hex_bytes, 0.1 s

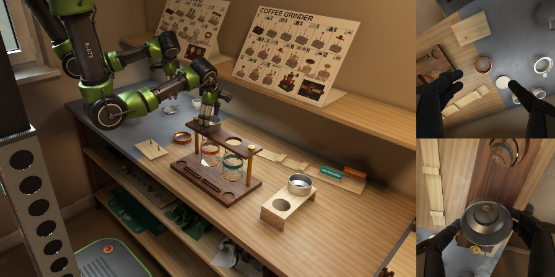R 13 591 1095, -1 100 -1, -42 -1 -91, 78, tips 0 -47 145, 12 48 147, -12 48 147. L -157 556 1307, 2 100 1, -21 0 98, 80, tips 0 49 146, 12 -47 147, -12 -48 147. Base. Camera 1623, 0 52 85, 100 0 0

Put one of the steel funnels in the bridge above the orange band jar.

8017FB7E08008008004DD8007D18008008308008008298007FA93181B7EE7DC7E431E800800800800800800800800800800800800
